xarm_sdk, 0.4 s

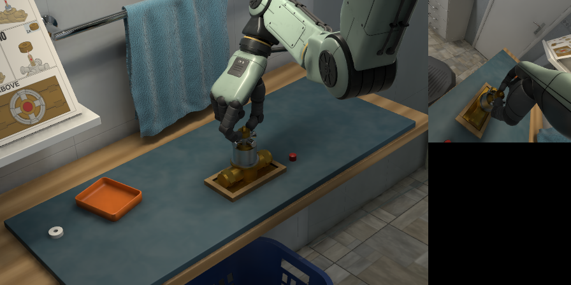R 449 -199 122, 0 0 -100, 20 98 0, 11, tips 22 35 128, 24 76 131, 8 54 76, -14 51 67. Camera -98 792 814, 45 -72 -53, -87 -50 -6
arm.set_servo_cartesian([449.1, -199.2, 122.0, 179.8, 0.1, 168.6])
arm.set_gripper_position(82)
arm.move_thumb(22.3, 35.1, 128.3)
arm.move_index(23.7, 76.0, 130.9)
arm.move_middle(8.3, 54.5, 75.5)
arm.move_ring(-14.3, 51.3, 67.3)

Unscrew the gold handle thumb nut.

arm.set_servo_cartesian([449.2, -200.7, 121.3, 180.3, 0.0, 148.4])
arm.set_gripper_position(159)
arm.move_thumb(22.0, 26.5, 129.3)
arm.move_index(22.6, 84.7, 129.9)
arm.move_middle(8.3, 53.5, 80.5)
arm.move_ring(-14.3, 50.3, 71.3)
